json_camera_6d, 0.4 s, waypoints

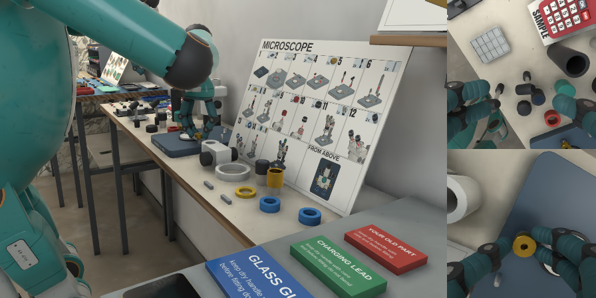R -63 -45 947, 0 95 30, -85 -16 51, 20, tips 0 -18 146, 12 18 146, -12 20 147. L -240 -257 1214, 0 95 31, 100 1 -2, 57, tips 0 38 136, 12 -37 137, -12 -37 137. Base. Camera 305, 0 -95 -31
{"right": {"position": [-0.063, -0.045, 0.947], "rotation": [-0.530, 0.258, -0.807, -0.848, -0.160, 0.506], "gripper": 0.020, "thumb": [0.000, -0.018, 0.146], "index": [0.012, 0.018, 0.146], "middle": [-0.012, 0.020, 0.147]}, "left": {"position": [-0.240, -0.257, 1.214], "rotation": [0.020, -0.312, 0.950, 1.000, 0.008, -0.019], "gripper": 0.057, "thumb": [0.000, 0.038, 0.136], "index": [0.012, -0.037, 0.137], "middle": [-0.012, -0.037, 0.137]}, "base": [0.000, 0.000, 0.000]}

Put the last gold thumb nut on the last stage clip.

{"right": {"position": [-0.062, -0.046, 0.951], "rotation": [0.354, 0.284, -0.891, -0.935, 0.105, -0.338], "gripper": 0.032, "thumb": [0.000, -0.025, 0.145], "index": [0.012, 0.024, 0.146], "middle": [-0.012, 0.024, 0.147]}, "left": {"position": [-0.240, -0.258, 1.213], "rotation": [0.020, -0.312, 0.950, 1.000, 0.007, -0.019], "gripper": 0.058, "thumb": [0.000, 0.038, 0.135], "index": [0.012, -0.037, 0.137], "middle": [-0.012, -0.037, 0.137]}, "base": [0.000, 0.000, 0.000]}
